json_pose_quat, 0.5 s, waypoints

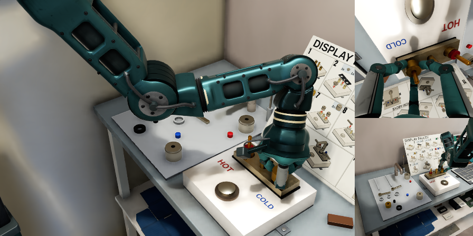R 428 -279 86, 20 14 -97, 80 55 24, 29, tips 0 -25 152, 18 11 151, -20 11 152. Base. Camera -131 -602 693, 52 61 -59, 74 -67 -4
{"arm": {"position": [0.428, -0.279, 0.086], "rotation": [0.055, 0.463, 0.878, 0.110], "gripper": 0.029, "thumb": [0.000, -0.025, 0.152], "index": [0.018, 0.011, 0.151], "middle": [-0.020, 0.011, 0.152]}, "base": [0.000, 0.000, 0.000]}

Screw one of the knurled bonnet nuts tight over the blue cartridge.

{"arm": {"position": [0.426, -0.280, 0.086], "rotation": [0.063, 0.527, 0.841, 0.105], "gripper": 0.014, "thumb": [0.000, -0.016, 0.148], "index": [0.009, 0.006, 0.147], "middle": [-0.007, 0.003, 0.145]}}
